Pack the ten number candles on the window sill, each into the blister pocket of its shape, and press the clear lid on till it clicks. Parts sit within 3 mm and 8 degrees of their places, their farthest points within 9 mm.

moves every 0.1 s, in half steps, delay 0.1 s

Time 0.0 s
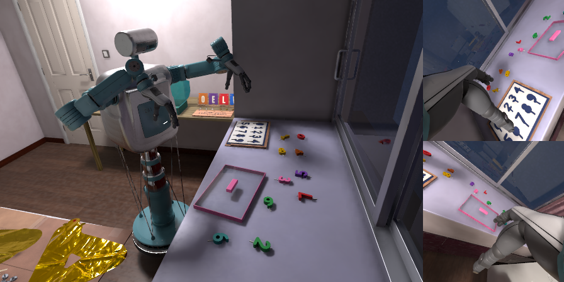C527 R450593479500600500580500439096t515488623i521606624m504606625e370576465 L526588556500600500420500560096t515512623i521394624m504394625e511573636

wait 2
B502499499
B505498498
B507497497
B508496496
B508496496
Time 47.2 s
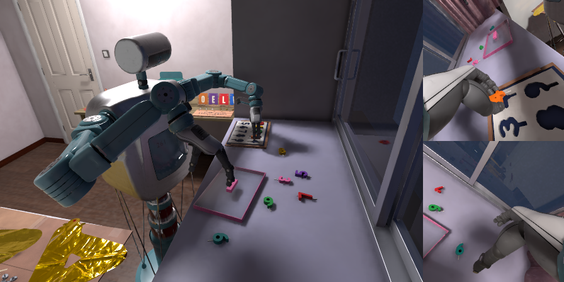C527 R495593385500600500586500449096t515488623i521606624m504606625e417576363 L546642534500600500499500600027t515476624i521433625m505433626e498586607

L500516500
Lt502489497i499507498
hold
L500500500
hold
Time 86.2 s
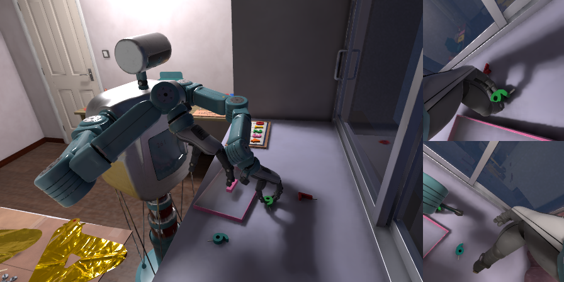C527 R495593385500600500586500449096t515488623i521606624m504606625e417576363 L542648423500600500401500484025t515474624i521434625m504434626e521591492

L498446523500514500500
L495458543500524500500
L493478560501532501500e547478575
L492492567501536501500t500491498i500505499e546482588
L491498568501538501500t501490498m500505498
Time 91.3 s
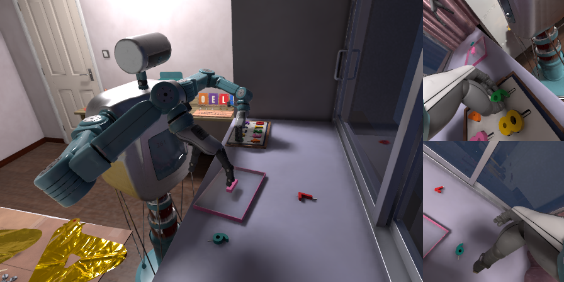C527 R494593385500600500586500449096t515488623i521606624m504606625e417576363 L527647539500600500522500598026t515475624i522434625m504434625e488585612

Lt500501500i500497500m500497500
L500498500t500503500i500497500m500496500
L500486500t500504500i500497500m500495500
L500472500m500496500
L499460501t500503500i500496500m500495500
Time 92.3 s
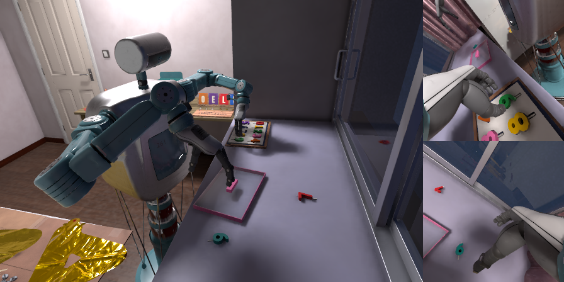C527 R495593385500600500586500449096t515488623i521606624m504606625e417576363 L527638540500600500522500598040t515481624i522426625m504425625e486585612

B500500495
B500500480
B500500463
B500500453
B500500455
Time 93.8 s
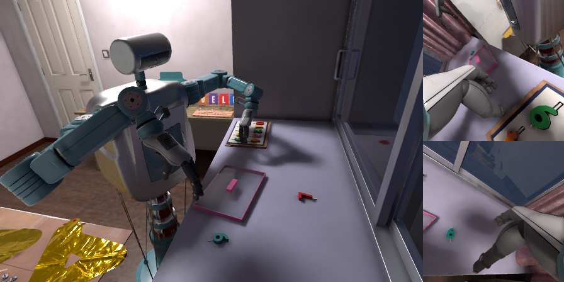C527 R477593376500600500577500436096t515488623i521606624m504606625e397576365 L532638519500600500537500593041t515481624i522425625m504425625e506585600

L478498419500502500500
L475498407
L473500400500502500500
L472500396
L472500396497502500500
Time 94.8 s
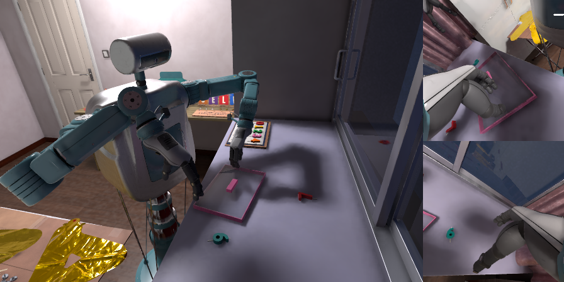C527 R477593375500600500577500436096t515488623i521606624m504606625e397576365 L518638467500600501541499591041t515481624i522425625m504425625e540581561

L473500397499504499500e522492383
L473500397e514490389
L473500397499502499500e504494391
L473500397e496500394
L473498397499502501500e487502394
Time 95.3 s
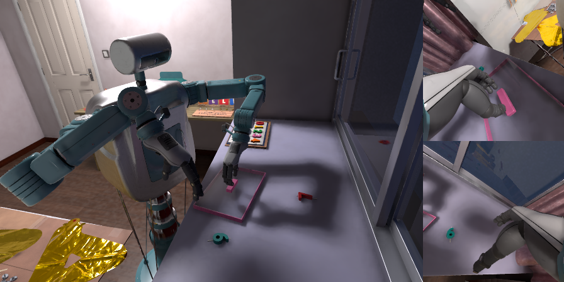C527 R477593375500600500577500436096t515488623i521606624m504606625e397576365 L511638439501600501543499590041t515481624i522425625m504425625e545580530

L473500397e479504394
L473500397499502499500
L473500397499504499500
L475500399
L475500399499502499500
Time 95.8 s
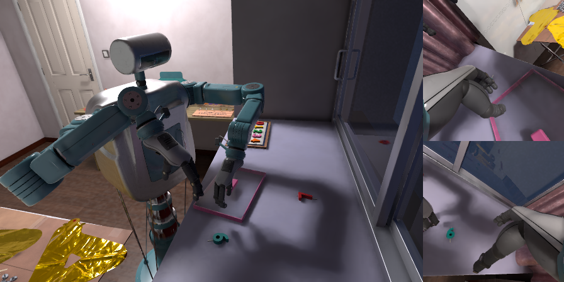C527 R476593375500600500577500436096t515488623i521606624m504606625e397576365 L503638412500600501546499589041t515481624i522425625m504425625e539581502

L475502402499502499500e442510412
L476506409e439512422
L484518427e443520435
L489528448497502500500e455524455
L496528472
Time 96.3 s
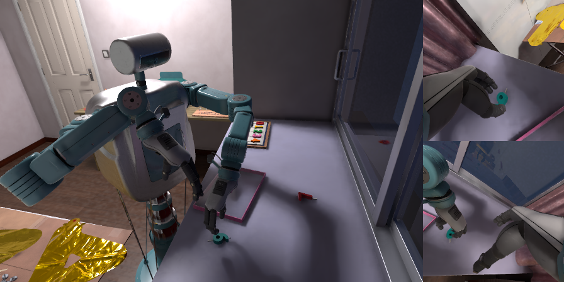C527 R476593375500600500577500436096t515488623i521606624m504606625e397576365 L496641388500600501547499588041t515481624i522425625m504425625e523585479

L500524489
hold
L500506500
hold
hold
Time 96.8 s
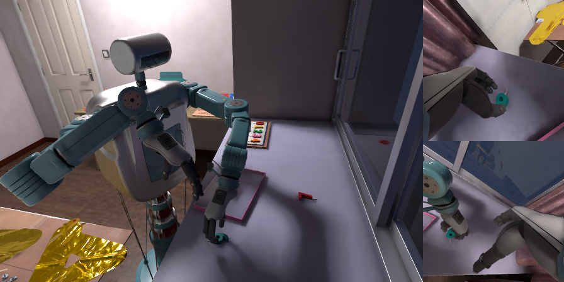C527 R476593375500600500577500436096t515488623i521606624m504606625e397576365 L496645386500600500547500588041t515481624i522425625m504425625e519589476

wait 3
L501494501500502500500t500506500i499495500m500495500
L503488503500504500500
L503492503500508500500
L503500506500510500500
L502506504500508500500
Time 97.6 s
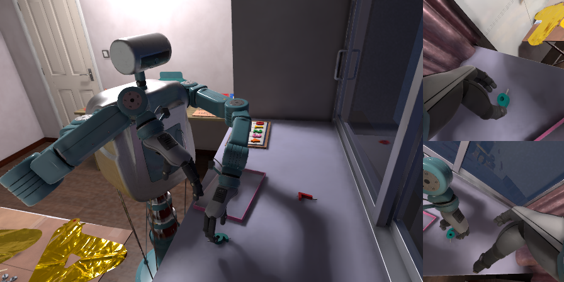C527 R476593375500600500577500436096t515488623i521606624m504606625e397576365 L497643386500600500550500587050t515486624i521421625m504420625e520588476

L503508503
L501506501501502499500
L500504500
hold
hold
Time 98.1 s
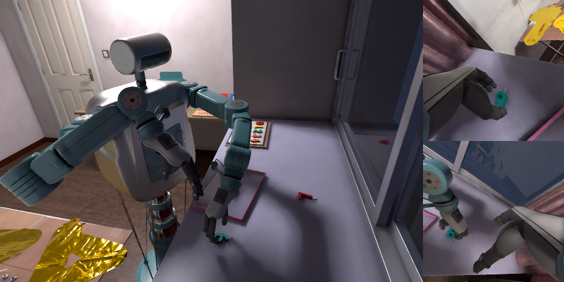C527 R476593375500600500577500436096t515488623i521606624m504606625e397576365 L497645387501600500554499584051t515487624i521420625m504420625e519590476

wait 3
L500494500499498501500t500495500i500504500m501505500
L499490499499496501500
L498492496500492500500i500504500
L497500494501490501500t500496500i500501500m499500500
L496506496t500499500m500501500
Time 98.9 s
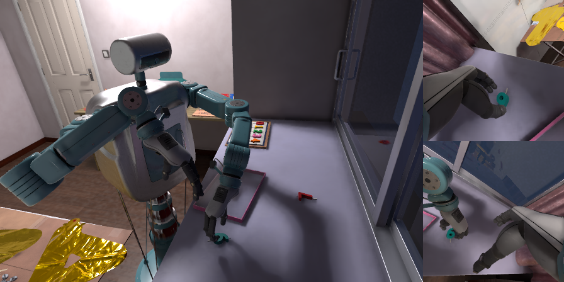C527 R477593375500600500577500436096t515488623i521606624m504606625e397576365 L497643386500600500550500587043t515482624i521424625m504425625e519589476

L497508497500496500500t500498500i500501500m500501500
L499506499t500494500i500504500m500503500
Lt500499500i500500501m500501500
Lt500502500i501500500
Lm500499500
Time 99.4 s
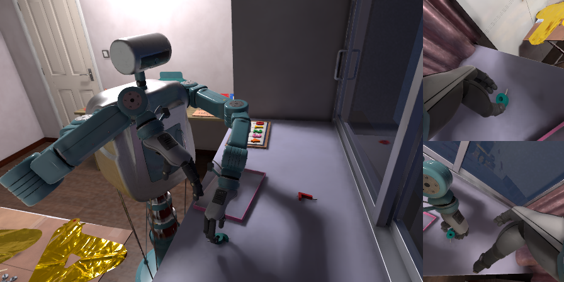C527 R477593375500600500577500436096t515488623i521606624m504606625e397576365 L496645386500600500548500588036t515478624i521427625m504426625e519589476

hold
hold
hold
L502490504
L499480510500504500500
L498474523500510500500
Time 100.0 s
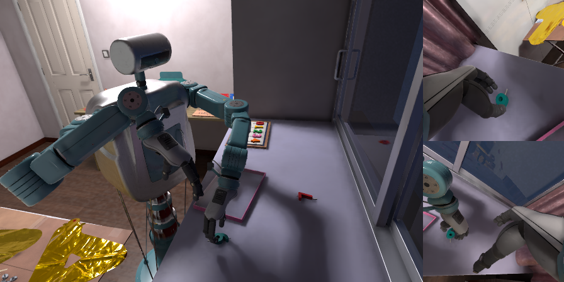C527 R476593375500600500577500436096t515488623i521606624m504606625e397576365 L496644386500600500548500588041t515481624i522426625m504425625e520589476

L494476533500518500500
L498486520500524500500
L501500499500526500500
L502514477500522500500
L505524469500518500500
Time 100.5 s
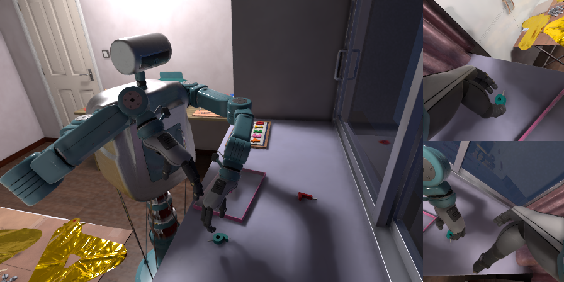C527 R477593376500600500577500436096t515488623i521606624m504606625e397576365 L496640390500600500562500579041t515481624i522426625m504425625e522588478

L504524479
L501520490500504500500
hold
L500504500
hold
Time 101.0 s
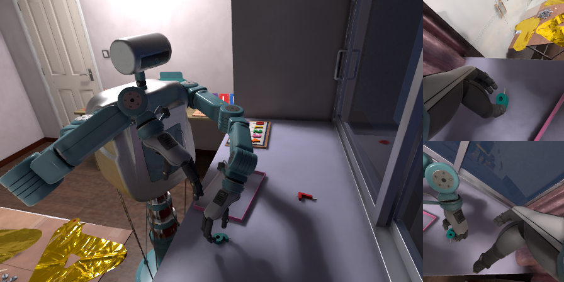C527 R477593376500600500577500436096t515488623i521606624m504606625e397576365 L496645386500600500569500573041t515481624i522426625m504425625e513592472

hold
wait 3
L500490500500498500500
L500478500500496500500
L500474500500490500500
L500476500500482500500e519476509
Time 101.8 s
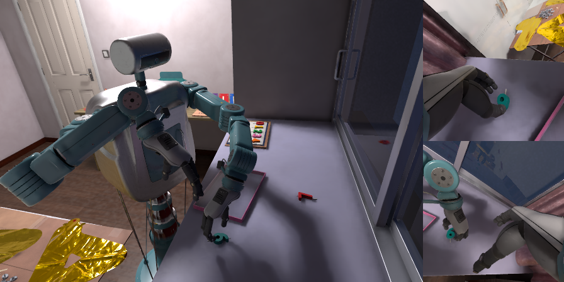C527 R477593375500600500577500436096t515488623i521606624m504606625e397576365 L496642386500600500567500574041t515481624i522426625m504425625e514591473

L501486499500476500500
L499498499500472500500
L499514499500476500500
L499524499500482500500
L500526500500490500500
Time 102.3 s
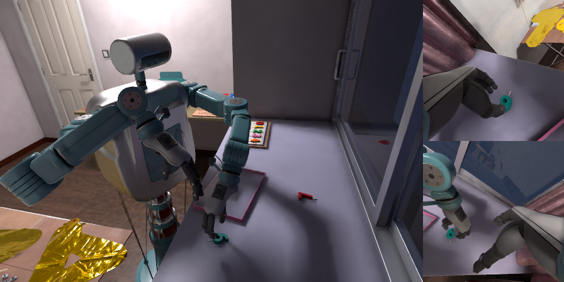C527 R476593375500600500577500436096t515488623i521606624m504606625e397576365 L496640386501600500551500586041t515481624i522426625m504425625e519587476

L500520500500496500500
L500512500
hold
hold
hold
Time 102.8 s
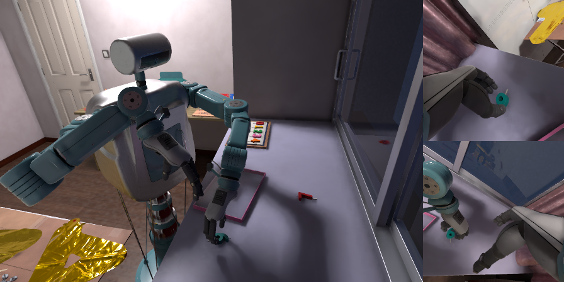C527 R477593375500600500577500436096t515488623i521606624m504606625e397576365 L496645386500600500547500588041t515481624i522426625m504425625e519589476

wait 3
L501506501
L501512501500502500500
L501516501
L500514500499502501500t500497500i500501500m500502500
L500516500t500495500i500503500m500505500
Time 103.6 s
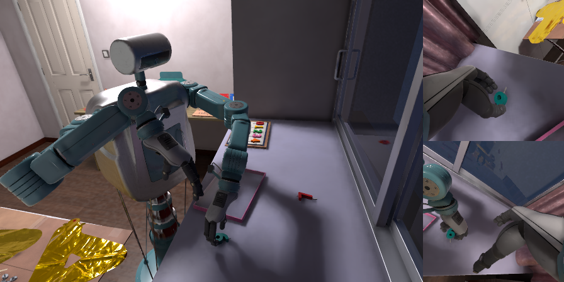C527 R477593375500600500577500436096t515488623i521606624m504606625e397576365 L496647386500600500548500588041t515481624i522426625m504425625e519590476

L501514499500500500500
L501510499t500496500i500503500m500505500
L500504500t500497500i500503500m500505500
Lt500497500m500505500
Lt500502500i500503500m500499500
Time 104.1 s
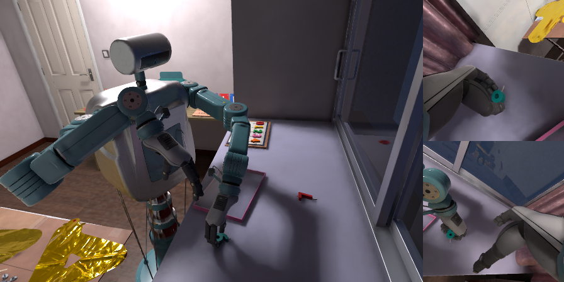C527 R476593375500600500577500436096t515488623i521606624m504606625e397576365 L496650386500600500548500588030t515476624i522430625m504432625e518592476

Li500503501m500499500
Lt500501500
Li500504500
Li500506500
Lt500497500i499503500m500501500
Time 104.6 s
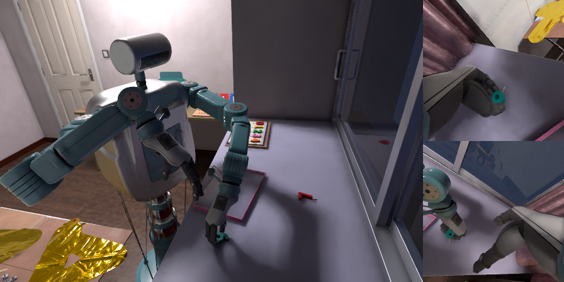C527 R476593375500600500577500436096t515488623i521606624m504606625e397576365 L496650386500600500548500588031t515478624i522433626m504432625e518592476

Lt501493499i499504499m500502499
L500498500i499502499
L500488500t501492499i500504499m500503500
L500472503m500502500
L502456516t500494499i500506499e520466514
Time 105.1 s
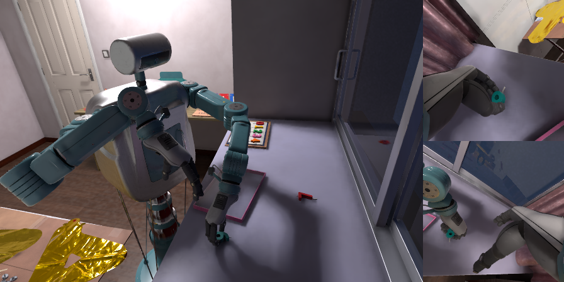C527 R477593375500600500577500436096t515488623i521606624m504606625e397576365 L496648386500600500548500588028t515476624i521434626m504433625e519592476

L507446534500502500500t500493499i500507498m500502499
L513458565500504500500t500492498
L518476591501504501500t501490498i500508498m500503499
L523492604501504501500t501489498e566482590
L521498608500504500500t502488497i499508497m500503499e559484597
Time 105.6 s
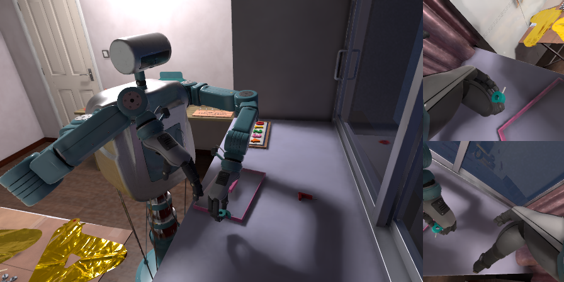C527 R477593375500600500577500436096t515488623i521606624m504606625e396576365 L500638401500600500550500587027t514476624i522435626m504434625e530584488

L520500610501506501500e549490596
L521500608501506501500
L521502608501504501500
L521502608503504500500
L521502608503506500500
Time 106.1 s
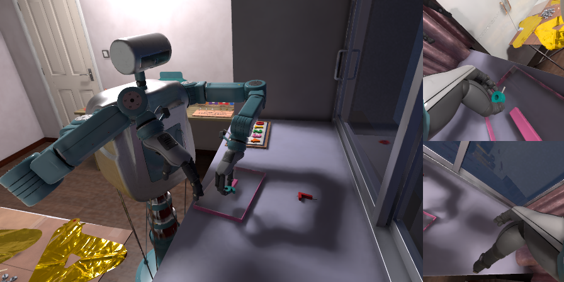C527 R477593375500600500577500436096t515488623i521606624m504606625e396576365 L505638430500600499553501585026t515476624i521435625m504434625e543581514

L521502608501506501500e509498607
L523502610501506501500
L523500610
L521500608503504500500
L521502608503506500500
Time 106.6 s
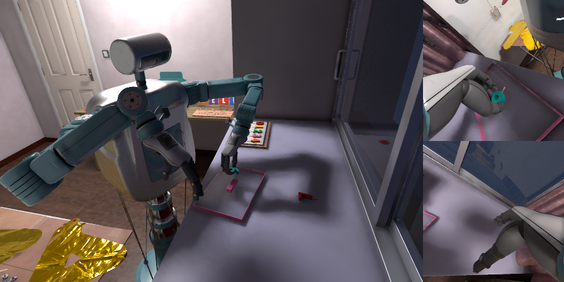C527 R477593375500600500577500436096t515488623i521606624m504606625e396576365 L511638460500600499557500582026t515476624i521435625m504434625e545582544

L521502608501506501500
L521502608500506500500
L523502610
L523502610503504500500
L523500610503506500500
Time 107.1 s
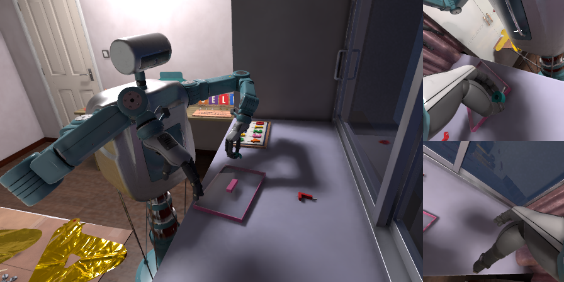C527 R477593375500600500577500436096t515488623i521606624m504606625e396576365 L517638489500600499560500580026t515476624i521435625m504434625e533583574

L523500610501506501500
L523502610501506501500
L523502610e422502561
L524502608503504500500e421508554
L524500608500506500500
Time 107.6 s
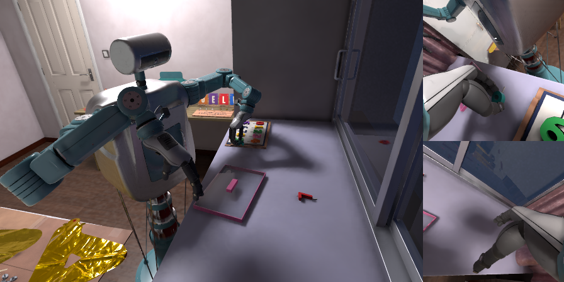C527 R476593375500600500577500436096t515488623i521606624m504606625e396576365 L523638518500600499563500577026t515476624i521435625m504434625e512583596

L523500610501506501500
L523502610503506500500
L523502610
L524500611503504500500e455504515
L524500611501506501500
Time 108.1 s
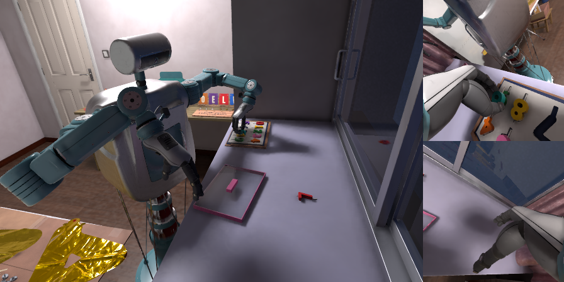C527 R476593375500600500577500436096t515488623i521606624m504606625e396576365 L529638546500600500567500574026t515476624i521435625m504434625e494583605

L523502610500506500500
L523502607501504499500
L521506603503504500500
L518518583503504500500
L513528559
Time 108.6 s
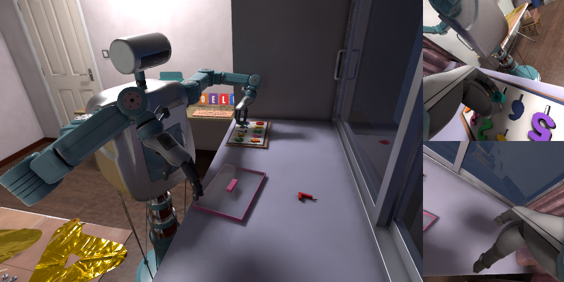C527 R476593375500600500577500436096t515488623i521606624m504606625e396576365 L534639574500600499570501572026t515476624i521435625m504434625e488583607

L508530532503502500500
L502526513
L500514503
L501504501
Li500508499m500504499
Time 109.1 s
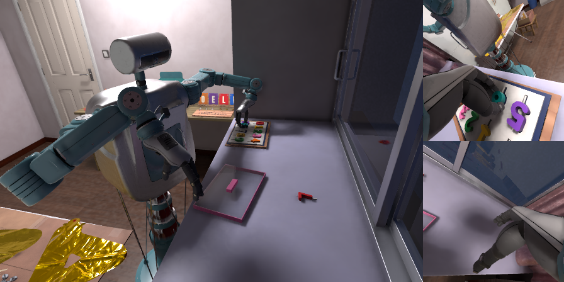C527 R476593375500600500577500436096t515488623i521606624m504606625e396576365 L535645580500600500571500571026t515476624i521435625m504434625e489583607

hold
hold
Lt501492499i499506498m500503499
hold
hold
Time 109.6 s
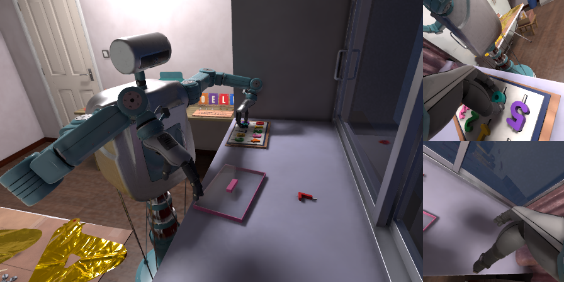C527 R476593375500600500577500436096t515488623i521606624m504606625e396576365 L536645580500600500571500571027t515476624i521435626m504434625e489583606

L498502496500494500500e493508502
L497504494500490500500
L499504499
L500504500
L500508500
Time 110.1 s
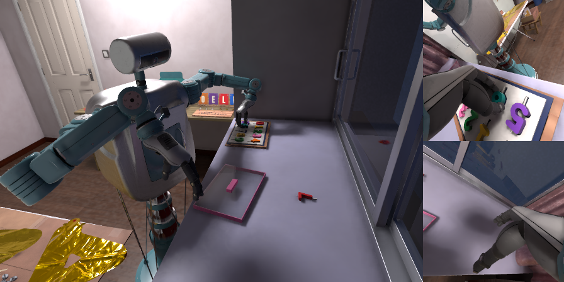C527 R476593375500600500577500436096t515488623i521606624m504606625e396576365 L535646579500600501567500574027t515476624i521435625m504434625e488584607

L500510500
hold
L500502500
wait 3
L500502500t501496499i500503499m500501499
Lt500499500i500501500m500501500
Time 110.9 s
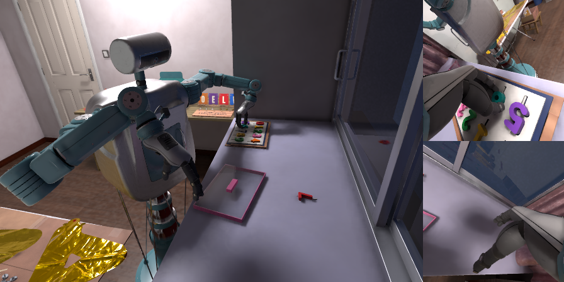C527 R476593375500600500577500436096t515488623i521606624m504606625e396576365 L535647579500600500567500574027t515476624i521435625m504435625e488584607

Lt500501500i500499500m500499500
Lt500501500i500498500m500498500
Lt500502500i500497500m500497500
L500498500t500503500i500496500m500496500
L500486500t500504500i500495500m500496500
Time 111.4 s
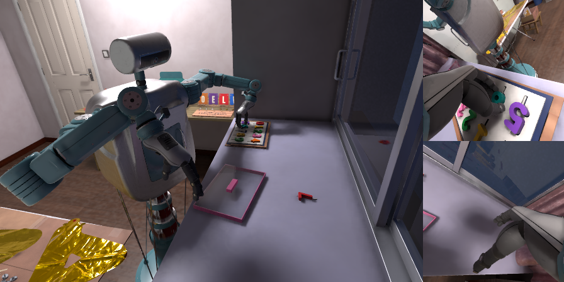C527 R476593375500600500577500436096t515488623i521606624m504606625e396576365 L535647579500600501568500574031t514479624i521433625m504432625e488584607

L500472500t501496500i500502500m501502500
L500460500t501493500i500505500m501504501
L499456501i500505500
L500472500t500494500i500504500m500504500
L500490500t500498500i500501500m500501500
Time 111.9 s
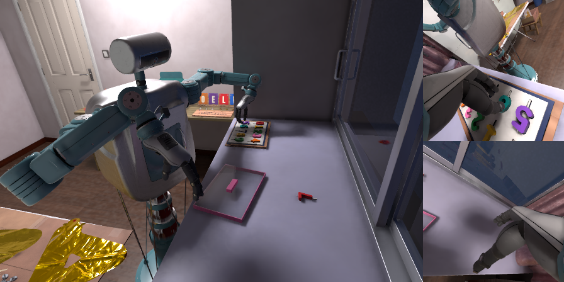C527 R476593375500600500577500436096t515488623i521606624m504606625e396576365 L535639579500600501567500574025t515474625i521435625m504434626e487583607

Lt500495499i500504499m500502499
Lt500499500i500501500m500501500
Lt500495499i500503499m500502499 B500500499
Lt500499500i500499500m499500500 B500500490
B500500474
Li500498501m500500501 B500500457
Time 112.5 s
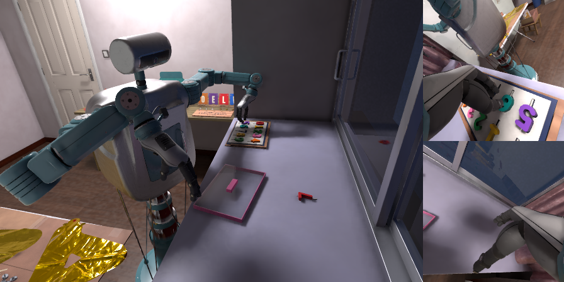C527 R474593374500600500575500434096t515488623i521606624m504606625e395576366 L537638577500600500569500572017t516469624i521438625m504436625e488583606

B500500445
Lt500501500 B500500440
B500500441
B500500449
B500500463
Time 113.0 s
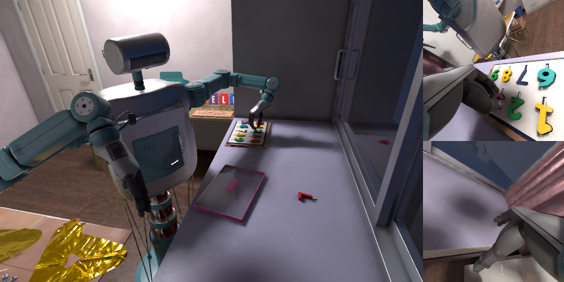C527 R447593366500600500560500420096t515488623i521606624m504606625e370576374 L552638551500600501583500556019t515470624i521436626m504436626e509583591

B500500481
hold
hold
hold
hold
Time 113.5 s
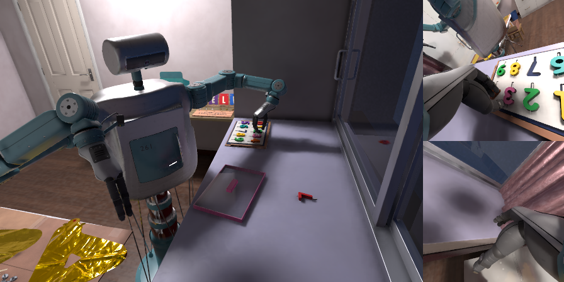C527 R441593365500600500556500417096t515488623i521606624m504606625e361576378 L554638544500600501585500552019t515470624i521436626m504436626e516583584

L500500497
L503500489500498500500
L505500474500496500500
L509498453500494500500
L512498435500492500500
